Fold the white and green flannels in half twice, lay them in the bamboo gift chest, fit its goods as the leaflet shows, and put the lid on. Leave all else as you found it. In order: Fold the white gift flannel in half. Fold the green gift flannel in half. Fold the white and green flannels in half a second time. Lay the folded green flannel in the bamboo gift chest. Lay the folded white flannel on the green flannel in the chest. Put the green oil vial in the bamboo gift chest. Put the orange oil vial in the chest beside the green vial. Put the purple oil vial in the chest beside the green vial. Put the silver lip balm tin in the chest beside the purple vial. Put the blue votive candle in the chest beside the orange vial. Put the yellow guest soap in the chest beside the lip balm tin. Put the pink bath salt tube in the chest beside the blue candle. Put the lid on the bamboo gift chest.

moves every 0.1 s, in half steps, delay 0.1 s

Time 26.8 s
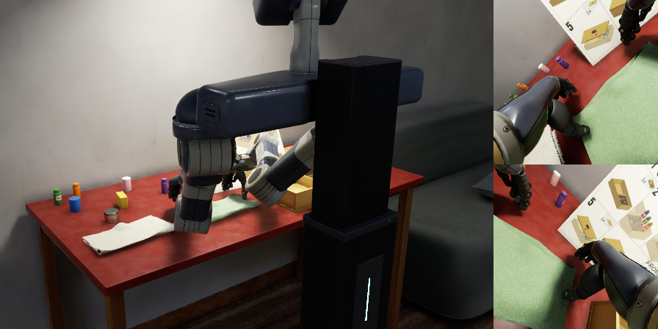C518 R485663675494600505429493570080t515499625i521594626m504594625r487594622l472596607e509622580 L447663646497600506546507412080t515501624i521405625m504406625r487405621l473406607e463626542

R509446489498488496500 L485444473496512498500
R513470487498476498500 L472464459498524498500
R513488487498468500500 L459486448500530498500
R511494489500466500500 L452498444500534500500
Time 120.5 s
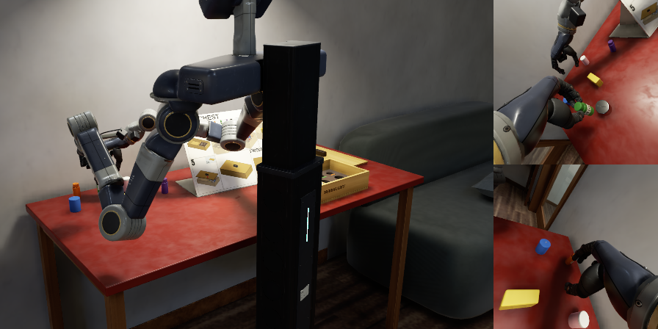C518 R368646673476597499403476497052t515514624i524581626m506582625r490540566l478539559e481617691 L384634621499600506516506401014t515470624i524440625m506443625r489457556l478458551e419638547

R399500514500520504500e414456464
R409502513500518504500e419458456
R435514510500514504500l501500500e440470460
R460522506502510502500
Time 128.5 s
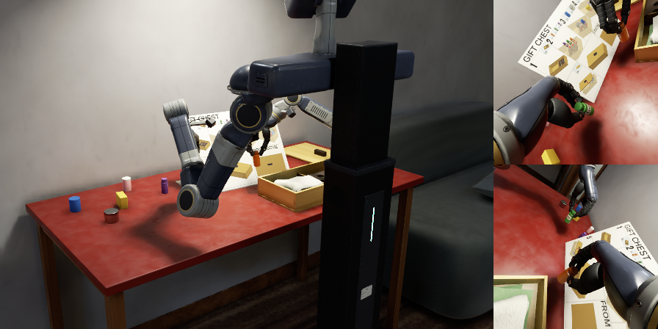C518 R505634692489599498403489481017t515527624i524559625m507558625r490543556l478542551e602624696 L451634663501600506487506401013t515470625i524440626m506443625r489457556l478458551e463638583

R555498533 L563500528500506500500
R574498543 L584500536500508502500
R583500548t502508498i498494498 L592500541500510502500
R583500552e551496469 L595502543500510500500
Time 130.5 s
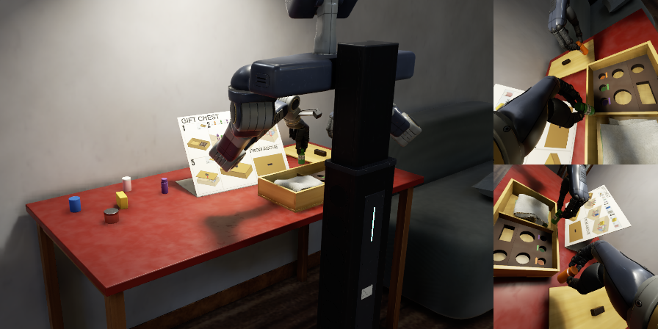C518 R589634745488599497403488481016t515527624i524559626m506557626r490543556l478542551e634610685 L553637711500600504453504412013t515470625i524440626m506443625r489457556l478458551e485617639

R506498501 L586506540502508500500
L567526530502506498500
L544548520502504498500
L519554510
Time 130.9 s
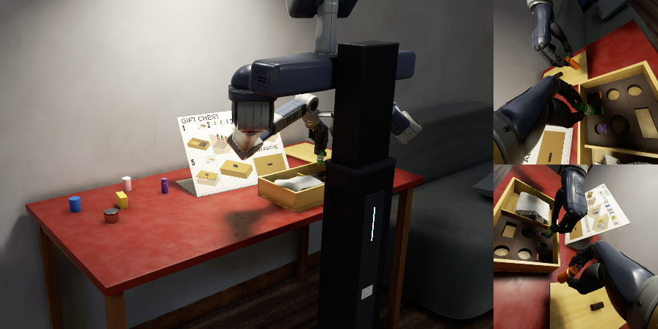C518 R590635746489599498403489481016t515527624i524559626m506557626r490543556l478542551e634609685 L569643719501600504449504414013t515470625i524440626m506443625r489457556l478458551e497612644

L502548502502502500500
L496530496
hold
hold
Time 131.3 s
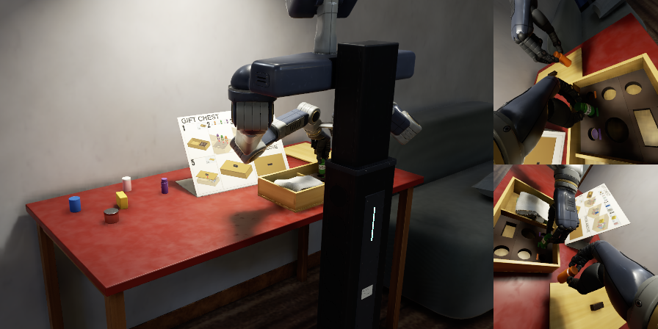C518 R590634746489599498403489481016t515527624i524559626m506557626r490543556l478542551e634609685 L569650719501600505448505415013t515470625i524440626m506443625r489457556l478458551e497614643

hold
hold
hold
R498496496
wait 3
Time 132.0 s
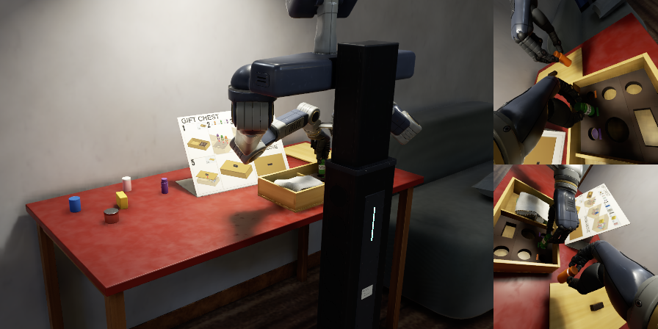C518 R590634746489599498403489481016t515527624i524559626m506557626r490543556l478542551e634609685 L569650719501600505448505415013t515470625i524440626m506443625r489457556l478458551e497614642

L496504498
L494510499
L496512498
L498512498t501489497
L500512496
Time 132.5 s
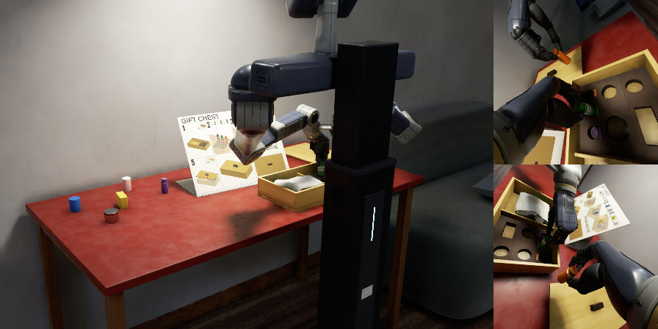C518 R590634746489599498403489481016t515527624i524559626m506557626r490543556l478542551e634609685 L568652719501600505448505414013t515470625i524440626m506443625r489457556l478458551e497616642

L500510496
L500506498
hold
hold
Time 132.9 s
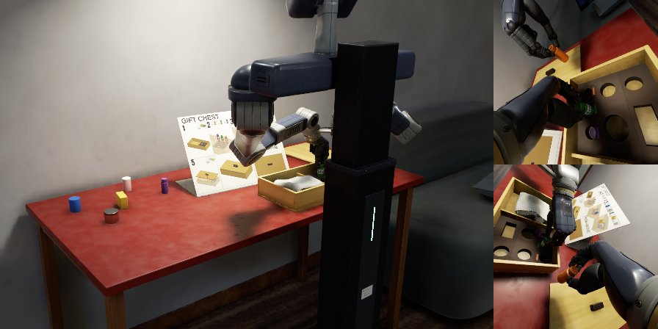C518 R590634746489599498403489481016t515527624i524559626m506557626r490543556l478542551e634609685 L568654719501600505448505415013t515470625i524440626m506443625r489457556l478458551e497616641

hold
L500504496
L500512496
L500514498
L500512498
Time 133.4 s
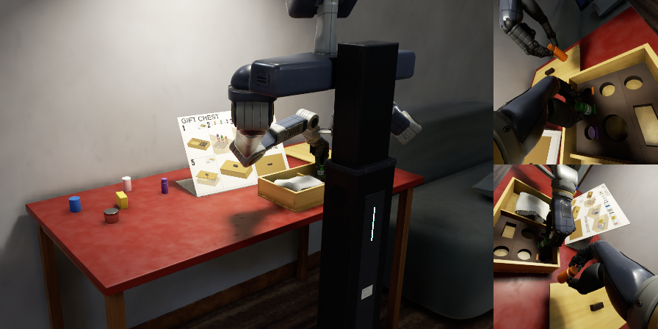C518 R590634746489599498403489481016t515527624i524559626m506557626r490543556l478542551e634609685 L568656719501600505448505415013t515470625i524440626m506443625r489457556l478458551e497617641

L500510496
Rt500508498i498493498 L500506496
hold
hold
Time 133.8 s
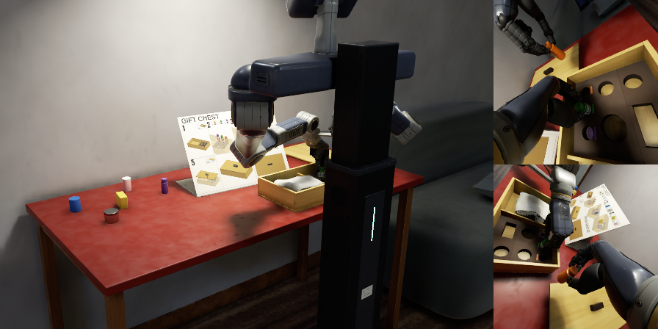C518 R590634746489599498403489481016t515527624i524559626m506557626r490543556l478542551e634609685 L568658719501600505448505415013t515470624i524440626m506443625r489457556l478458551e498617640

Lt501494498i499504498m500502499
L498502498t500500501i500501500m500500501
L498494498t500501500i500498500m500498500
L498484496t500503500i500497500m500497500
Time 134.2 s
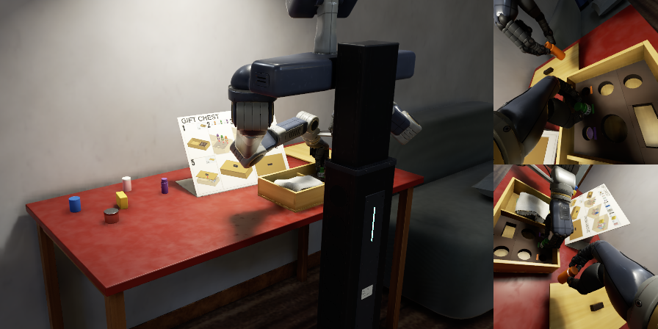C518 R590634746489599498403489481016t514527624i524559626m506557626r490543556l478542551e634609685 L568657719501600505448505415015t515471625i524439626m506443626r489457556l478458551e498617641

L500468496t500503500i500496500m500495500e495486511
R497496492 L498454496t500507500i500492500m500489500r500501502l500501501
R485500469500504504500 L485446491500498500500t500511500i500488500m500484500r501503503l501502505
R469506445499508506500 L468448481500496500500t500508500r500502506l500501503
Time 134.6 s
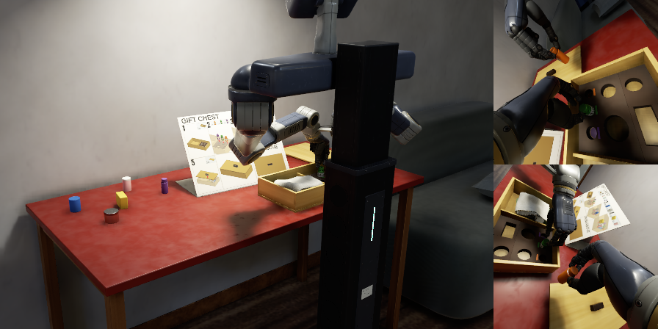C518 R590634746489599498403489481016t514527624i524559626m506557626r490543556l478542551e634610685 L568651719500600505448505415023t515474625i524435626m506437626r490457556l478458551e496615642

R459510426499512508500 L441468468500494500500m500493500r500501504l501502506
R456518420499512510500e491558429 L417492456500490500500
R464536437499508508500 L409502451500490500500r500500502
R476550460498504504500t502509498m500498499 L409504451500490500500r500500502l501500502
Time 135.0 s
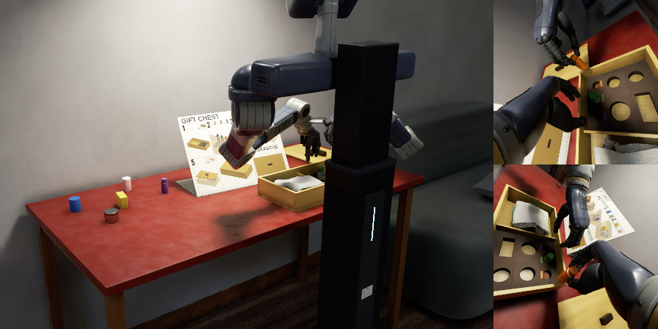C518 R580638730482598499402482489016t514527624i524559626m506557626r490543556l478542551e632624668 L553645712501600506454506412042t514482625i524425625m506425626r490460562l478461558e484622635

R488554481498502502500t502508498m500499499 L407506453498490500500r500500502e446536443
R497548492 L407506451498490500500r500500502e450532439
R502528496 L409504451498490500500r500500502l500500501
L409504451498490500500r500500502
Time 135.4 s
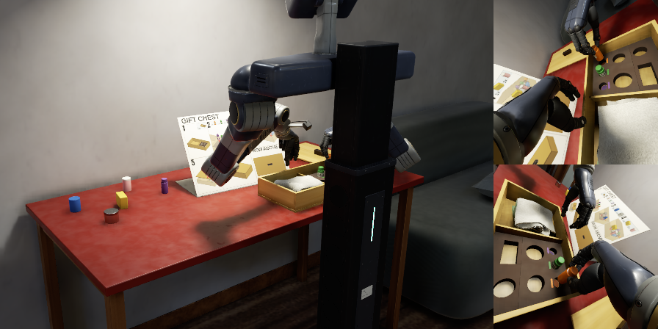C518 R578649726481598498402481491017t515527624i524559626m506557625r490543556l478542551e628629663 L533645701501600506461506408043t515482625i524425625m506425626r490460564l479461559e473630620

R500498498 L407504449498490500500
L407504451500490500500
L407504451500490502500
L407504451498490502500
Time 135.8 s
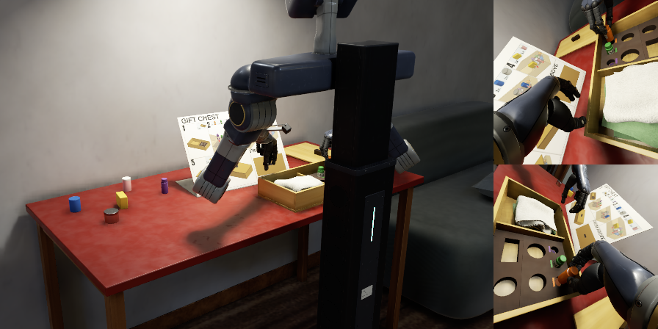C518 R578650726481598498402481491017t515527624i524559626m506557625r490543556l478542551e628629663 L512646691501600506468506405043t515482625i524425625m506425626r490460566l479461560e470638603

L409504451498490500500e502520436
L409504451498490500500e506516437
L407504451500490500500e515514444
L407504451500490500500
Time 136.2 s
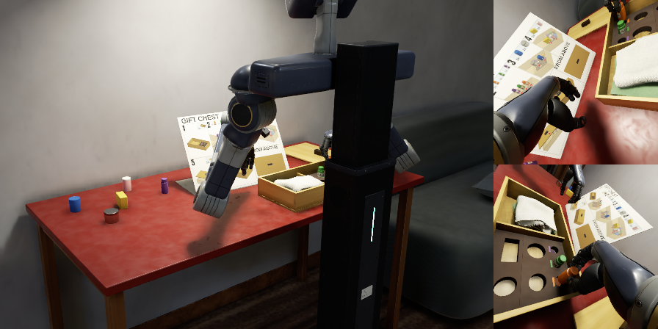C518 R578650726481598498402481491017t515527624i524559626m506557625r490543556l478542551e628629663 L492647680500600506476506403043t515482625i524425625m506425626r490460566l479461560e473642588

L407504451498490500500
L409504451498490500500
L409504453500490500500
L409502453500490500500
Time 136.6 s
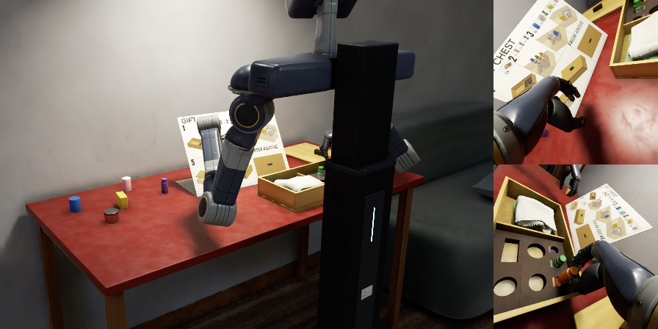C518 R578650726481598498402481491017t515527624i524559626m506557625r490543556l478542551e628629663 L471648670500600506484506402043t515482625i524425625m506425626r490460566l479461560e477644581

L409502451498490500500
L407504451498490500500
L407504451500490502500
L409504451500490502500
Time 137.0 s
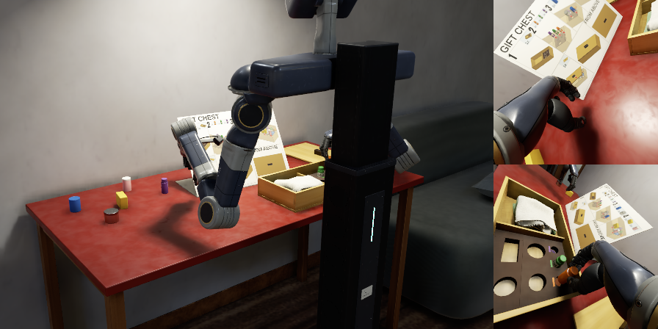C518 R578650726481598498402481491017t515527624i524559626m506557625r490543556l478542551e628629663 L450649659500600506491506401043t515482625i524425625m506425626r490460566l479461560e477644577

L409502453500490500500e470488483
L409502453500490500500
L409502451500490500500
L409502451500490500500
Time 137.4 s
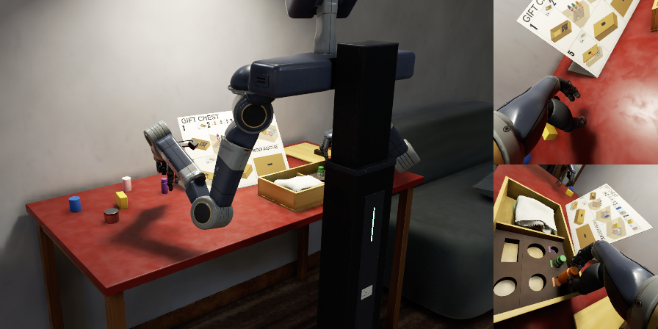C518 R578650726481598498402481491017t515527624i524559626m506557625r490543556l478542551e628629663 L430649649500600506499506400043t515482625i524425625m506425626r490460566l479461560e470641574

L409502453500488500500
L409504453500488500500
L409504453500490500500
L409502453500490500500e456472484
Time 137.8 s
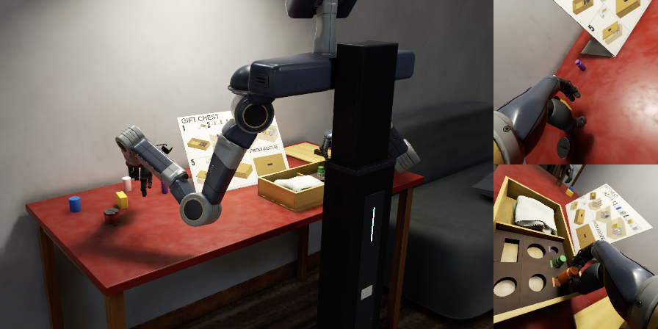C518 R578650726481598498402481491017t515527624i524559626m506557625r490543556l478542551e628629663 L409650639500600506507506400043t515482625i524425625m506425626r490460566l479461560e462637571

L413502454500490502500e458470484
L424504457500492502500
L445514469500494500500
L468522481498496500500
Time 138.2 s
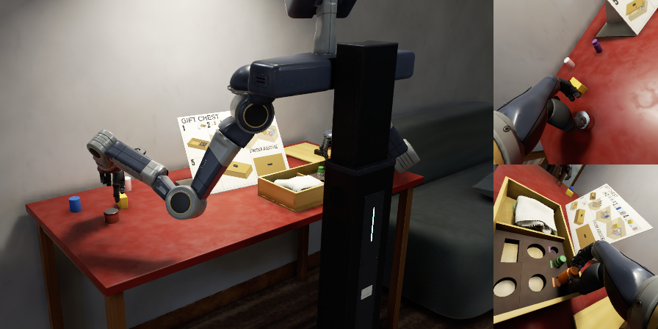C518 R578649726481598498402481491017t515527624i524559626m506557625r490543556l478542551e628629663 L391652629500600506514506401043t515482625i524425625m506425626r490460566l479461560e454631569

L487516491
L498504496500498502500
hold
hold
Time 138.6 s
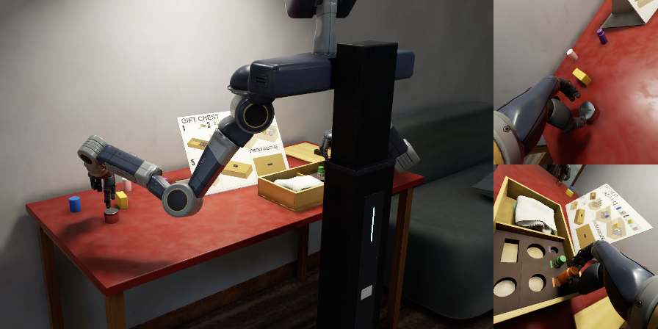C518 R578650726481598498402481491017t515527624i524559626m506557625r490543556l478542551e628629663 L388655628499600506516506401043t515482625i524425625m506425626r490460566l479461560e454631569

L502500500
hold
R502500500 L502500502
L504500502
R502498500
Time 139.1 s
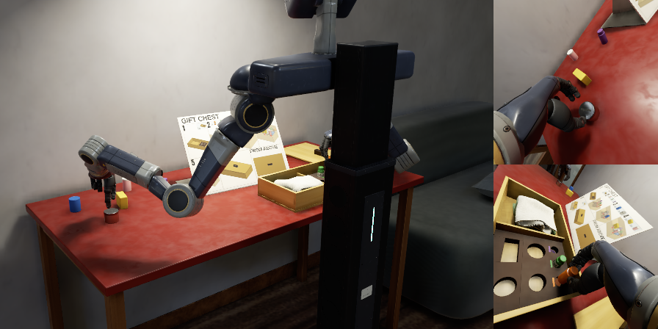C518 R578650726481598498402481491017t515527624i524559626m506557625r490543556l478542551e628629663 L388655628499600506516506401043t515482625i524425625m506425626r490460566l479461560e455631569

hold
L500500498
R502500498
R502504500
R502508500
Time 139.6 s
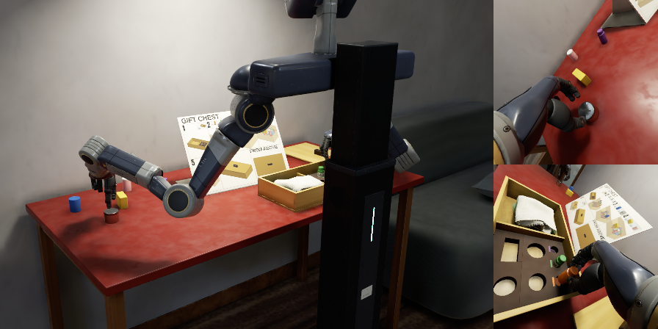C518 R578650726481598498402481491017t515527624i524559626m506557625r490543556l478542551e628629664 L388655628499600506516506401043t515482625i524425625m506425626r490460566l479461560e455631569

R500512498
R500514498
R500516498
R502516498
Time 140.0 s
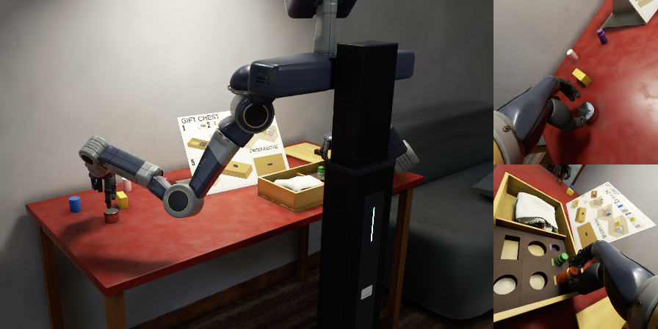C518 R578653726481598498402481491017t515527624i524559626m506557625r490543556l478542551e627630663 L388655628499600506516506401043t515482625i524425625m506425626r490460566l479461560e455631569

R502516498
R502516498
R500516500
R500514500
